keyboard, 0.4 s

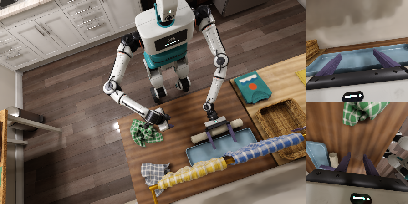R -34 1056 243, 32 94 11, -31 0 95, 50. L 306 1134 107, 31 19 -93, -95 0 -32, 128. Base. Camera 1976, -13 93 34, 99 14 0

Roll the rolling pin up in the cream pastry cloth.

L> a2 r27 w8 i2 q2 j5 x5
